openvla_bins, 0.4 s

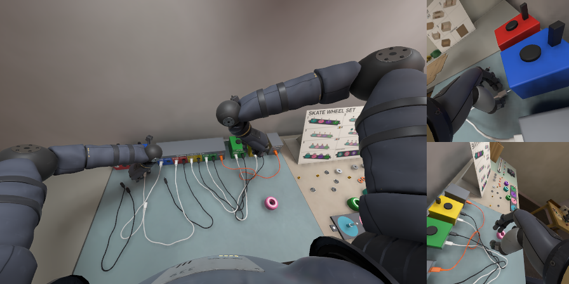R 151 33 558, 1 60 80, 99 8 -7, 25, tips 15 27 125, 24 67 125, 6 67 125, -10 41 66, -22 40 59. L -355 164 728, -3 56 83, 96 -22 18, 25, tips 14 -27 124, 23 -67 125, 7 -67 125, -10 -40 66, -21 -39 60. Base. Head -7 50. Camera 681, 0 -64 -77

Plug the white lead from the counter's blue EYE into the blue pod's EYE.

128 128 128 128 128 128 67 128 128 128 128 128 128 128 128 128 128 128 128 128 128 128 128 130 130 128 128 128 55 129 126 129 128 132 128 128 132 128 128 128 128 128 128 128 128 128 128 128 128
